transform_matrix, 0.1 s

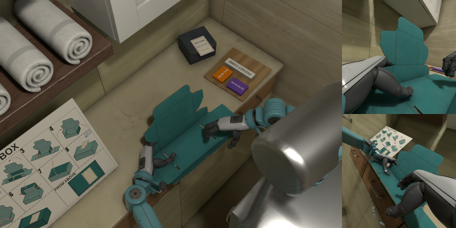R 357 -130 910, 11 32 -94, 85 46 25, 66, tips 15 6 125, 21 87 125, 4 87 125. L 480 0 877, -6 -87 -49, -88 28 -38, 47, tips 26 -16 123, 21 -78 125, 4 -78 126. Base. Camera 30 366 2010, 40 -35 -84, -71 -71 -4
right matrix: -0.512 0.852 0.107 0.357 0.829 0.458 0.322 -0.130 0.225 0.253 -0.941 0.910; gripper: 0.066; thumb: 0.015 0.006 0.125; index: 0.021 0.087 0.125; middle: 0.004 0.087 0.125
left matrix: -0.470 -0.880 -0.063 0.480 -0.403 0.278 -0.872 0.000 0.785 -0.385 -0.485 0.877; gripper: 0.047; thumb: 0.026 -0.016 0.123; index: 0.021 -0.078 0.125; middle: 0.004 -0.078 0.126
base: 0.000 0.000 0.000

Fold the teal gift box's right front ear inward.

right matrix: -0.584 0.789 0.191 0.357 0.797 0.511 0.322 -0.079 0.157 0.340 -0.927 0.911; gripper: 0.050; thumb: 0.016 0.022 0.124; index: 0.021 0.073 0.124; middle: 0.004 0.084 0.124
left matrix: -0.496 -0.867 -0.048 0.479 -0.428 0.293 -0.855 0.001 0.756 -0.403 -0.516 0.860; gripper: 0.056; thumb: -0.012 -0.007 0.117; index: 0.021 -0.077 0.125
